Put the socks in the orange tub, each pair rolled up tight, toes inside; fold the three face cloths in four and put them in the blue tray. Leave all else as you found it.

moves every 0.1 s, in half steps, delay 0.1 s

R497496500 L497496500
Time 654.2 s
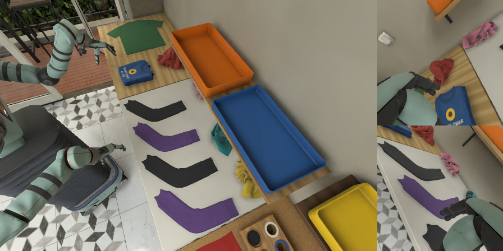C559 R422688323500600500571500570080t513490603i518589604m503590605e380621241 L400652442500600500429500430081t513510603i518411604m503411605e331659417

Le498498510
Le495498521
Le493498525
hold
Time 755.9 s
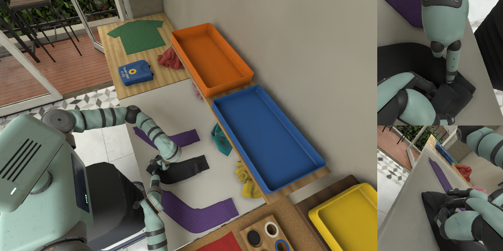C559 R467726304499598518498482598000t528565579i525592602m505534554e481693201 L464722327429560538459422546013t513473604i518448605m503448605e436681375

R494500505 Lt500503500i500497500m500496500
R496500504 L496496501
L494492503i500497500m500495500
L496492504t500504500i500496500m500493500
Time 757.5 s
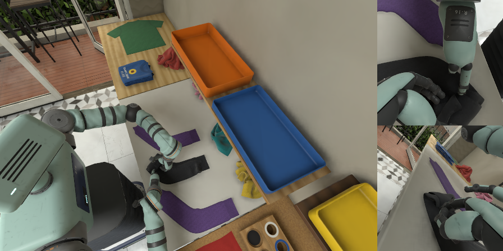C559 R466726305499598518498482598000t528565579i524592602m505534554e480694203 L470715324437571530449432552045t512489604i518432605m503432605e436680376

L497486500483494475500
L497486500483494475500t500504500i500496500m500497500
L496488501483494475500t500502500i500498500
L491492505483496475500t500503500i500498500m500498500e449552498
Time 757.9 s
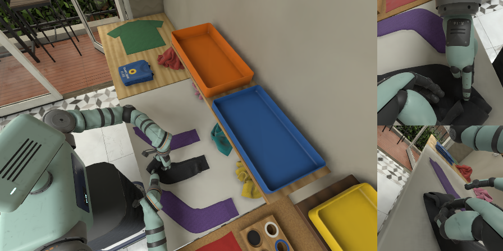C559 R466726305499598518498482598000t528565579i524592602m505534554e480694203 L470713324451586516434452558051t513492604i518429605m503429605e428688380

L487498506483496475500i500498500m500498500
L485500508484496474500
L485500508483494472500t500501500
L485500508483494472500t500501500m500499500
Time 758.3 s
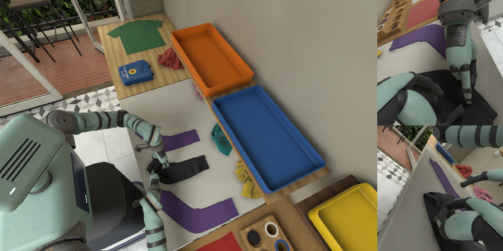C559 R466726305499598518498482598000t528565579i524592602m505534554e480694203 L469712325469595503425473560056t513495604i518426605m503426605e416699379

L484502509484496474500t500501500i500499500m500499500
L484502509484496474500t500501500e432550467
L485502508484494474500t500502500m500499500e431548460
L485502508484494474500t500501500e430540459
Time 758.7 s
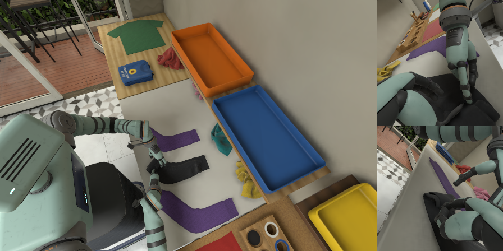C559 R466726305499598518498482598000t528565579i524592602m505534554e480694203 L466713326489599489419498559058t513496604i518425605m503425605e400710374

L487502506486496475500t500501500e435532459
L490500504491498484500
hold
hold
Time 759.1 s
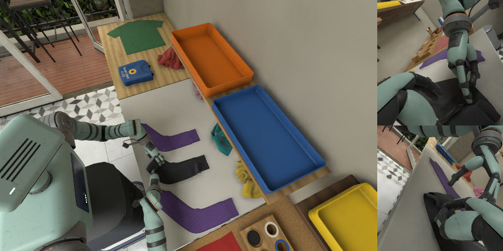C559 R466726305499598518498482598000t528565579i524592602m505534554e480694203 L465714328506597478419517556059t513497604i518425605m503425605e387717367

hold
L491506502503500497500t500497500i500503500m500503500
L486514505504500496500t500496500i500502500m500501500
L483518505506500495500t500490500i499506500m500503500
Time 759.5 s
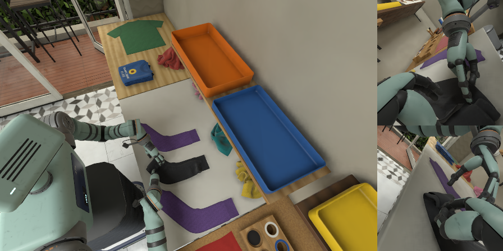C559 R466726305499598518498482598000t528565579i524592602m505534554e480694203 L464715328507598479419518556059t513496604i518426605m503425605e385718366

L484518506506500495500t500496500i500504500m500504500
L484518506507500496500t500495500i500505500m500505500
L484518506506500497500t500496500i500505500m500505500
L490516504504500499500i500505500m500505500e482506484
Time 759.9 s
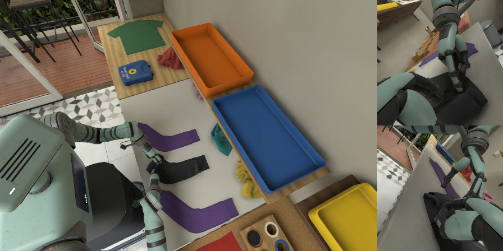C559 R466726305499598518498482598000t528565579i524592602m505534554e480694203 L461719330511598484420518557047t513490604i518431605m503430605e379719364

L497512500t500496500i500505500m500505500
L500512497504500502500t500497500m500505500
L499512499504500502500m500501500
L500510500504500502500t500492499i500506499m500502500
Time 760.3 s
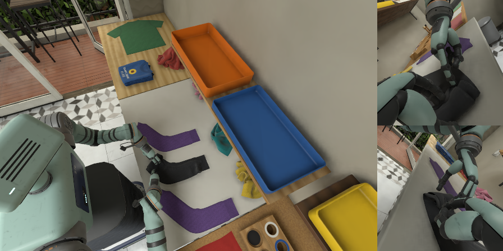C559 R466726305499598518498482598000t528565579i524592602m505534554e480694203 L460723330511598486420517557037t513485604i518437605m503435605e376720361

L500510500t500501500i500501500m500500501
L499506499501500501500t500495499i500504499m500503499
Lt500500501i500502500m500502500
L499504501500500500500t500498500i500501500m500501500
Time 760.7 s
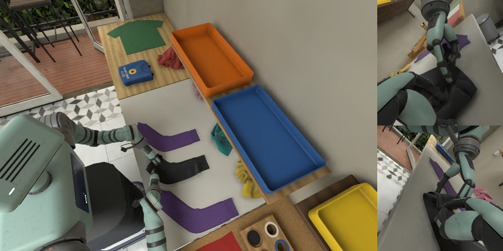C559 R466726305499598518498482598000t528565579i524592602m505534554e480694203 L460725330510599488419515557032t513482604i518438605m503437605e376720361

L500504500499500496500t500493499i500505500m500503500
L500502500497500494500t501486496i500510498m500505499
L500502500497500497500t501485496i500511498m500506499
L501504499497500497500t501489497m500505499
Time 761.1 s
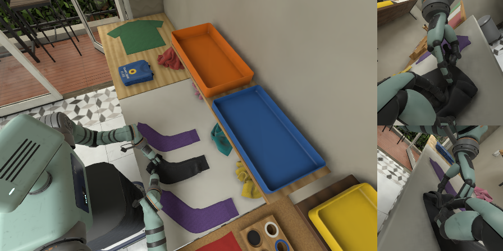C559 R466726305499598518498482598000t528565579i524592602m505534554e480694203 L461725330513598486420519557022t513475603i518441605m503440605e375720360

L501502499497500497500t501493498i499508498m500504499
L499502499497498497500m500503500
L499502499497498494500t500496499i499507499m500503500
L501502499497500494500t500496499m500503500
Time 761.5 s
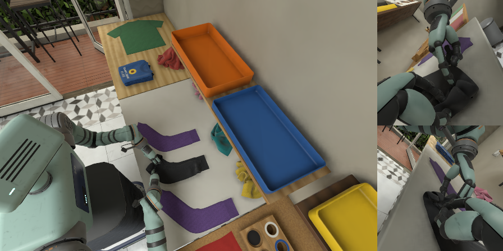C559 R466726305499598518498482598000t528565579i524592602m505534554e480694203 L461725329516597484420522556008t514466601i517447604m503445603e373721358

L501502499496500496500t501495499i500506499m500503500
L501502499496500496500t501494498i500507498m500504499
L501502499499500496500t501493498
L500502497499500496500
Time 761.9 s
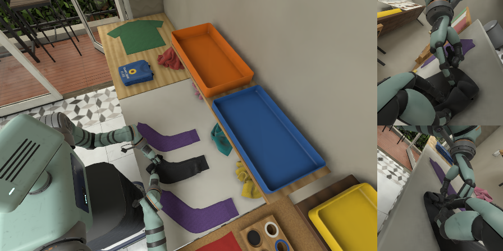C559 R466726305499598518498482598000t528565579i524592602m505534554e480694203 L462725329520596481421527555006t513466601i517449604m503447604e372721357

L500502497496500496500m500503500
Lt501493498i500506498
hold
Li500507498m500503499
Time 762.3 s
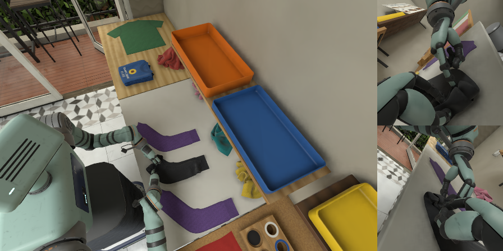C559 R466726305499598518498482598000t528565579i524592602m505534554e480694203 L462725329523595479422530555005t513466602i517450604m503448604e370721356

Lt501492497m500504499
hold
Li500508498
hold
Lt501491497
L500500497501500501500
L503496497505502512500
L506490495507502523500m500504499e555494528
L507484493511502527500e568490533
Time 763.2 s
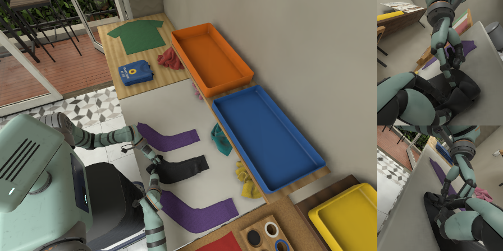C559 R466726305499598518498482598000t528565579i524592602m505534554e480694203 L463724328519596481421527556004t513466602i518451604m503449604e373721357

L506482495511502527500t501490496i499508497
Ri501501500 L507484493511502527500
L507486493514502528500
L509488495516504526500
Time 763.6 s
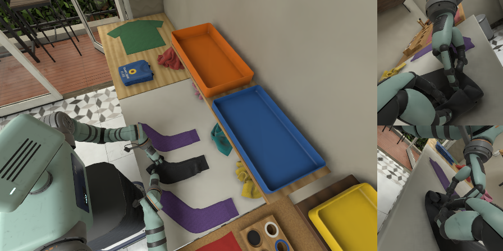C559 R466726305499598518498482598000t528565579i524592602m505534554e480694203 L464722327499599489419505558004t513467603i518451604m503450604e388718365

L509490495516504526500t501489496
L509490492514504528500m501504498
L509488492514504528500
L507488493514504528500i500508497e569456519
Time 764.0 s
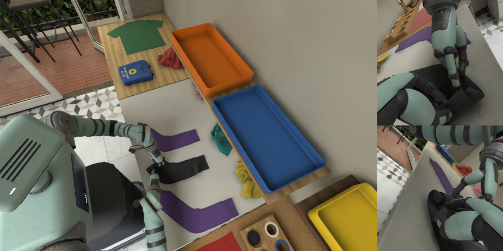C559 R466726305499598518498482598000t528565579i525592602m505534554e480694203 L465720326478598502422481560004t513467603i517451604m503450604e404710373

L507490493513502523500
L504494496508502515500m500503499
L500496500
hold
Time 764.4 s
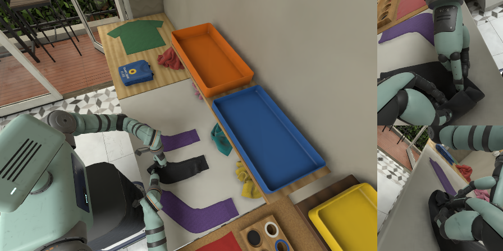C559 R466726305499598518498482598000t528565579i525592602m505534554e480694203 L467719326462592511428463559003t514467603i518452604m504450604e416701376

hold
hold
R501494489 L500498497504500504500
R500490479 L502498496507500510500
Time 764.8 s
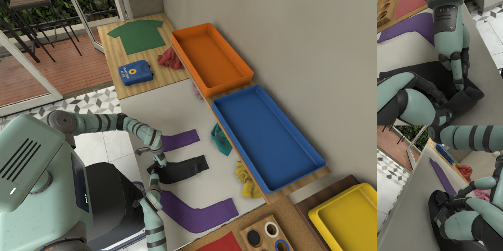C559 R466726305499598518498482598000t528565579i525592602m505534554e480694203 L467719326462592511428463559003t514467603i518452604m504450604e416701376

R501488475 L503498497507502510500
R501486475 L503498497507502510500
R498482474 L506498495509502513500
R496478474 L509500492511504517500
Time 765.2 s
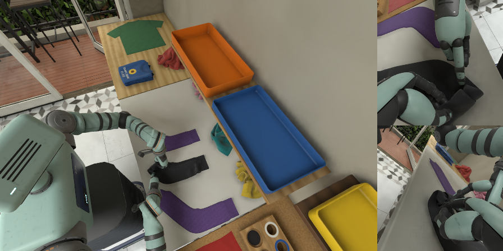C559 R466724300499598518498482598000t528565579i525593602m505534554e480691197 L467719325455588516432454557003t514467603i518452604m504450604e421697377

R496476474 L510500491509504519500
R494476478 L512500492509502519500
R492482497 L512500492509502519500
R489486518 L509502492511504517500
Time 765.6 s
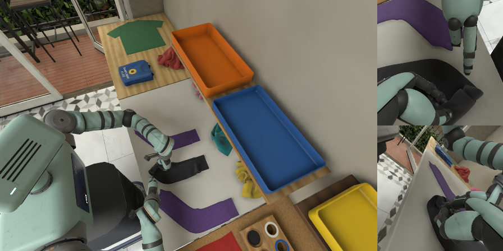C559 R466720295499598518498482598000t528565579i525593602m505534554e480686192 L470719323444579524441441555003t514467603i518452604m504450604e430689375

R489488529 L509504492511504517500
R493490531 L512506492512504519500
R503498530 L512506489515504519500
R511504527 L510506491513504518500
